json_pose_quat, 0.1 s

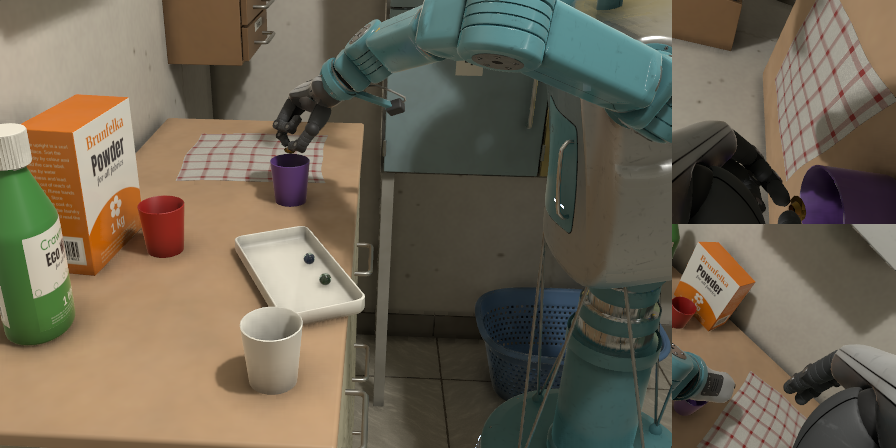R 457 35 348, 0 0 -100, 100 0 0, 96, tips 15 -12 123, 21 106 124, 4 106 125. L 619 117 91, 48 27 -84, -55 83 -5, 2, tips 18 -34 107, 18 -58 109, 7 -44 67. Camera 474 1185 474, 5 -90 -43, -100 -6 1
{"right": {"position": [0.457, 0.035, 0.348], "rotation": [0.000, -0.708, -0.707, 0.000], "gripper": 0.096, "thumb": [0.015, -0.012, 0.123], "index": [0.021, 0.106, 0.124], "middle": [0.004, 0.106, 0.125]}, "left": {"position": [0.619, 0.117, 0.091], "rotation": [0.280, -0.284, 0.915, 0.061], "gripper": 0.002, "thumb": [0.018, -0.034, 0.107], "index": [0.018, -0.058, 0.109], "middle": [0.007, -0.044, 0.067]}}

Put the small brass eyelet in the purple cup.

{"right": {"position": [0.457, 0.036, 0.348]}, "left": {"position": [0.619, 0.118, 0.082], "rotation": [0.279, -0.282, 0.916, 0.065], "gripper": 0.000, "thumb": [0.018, -0.036, 0.106], "index": [0.019, -0.056, 0.107]}}
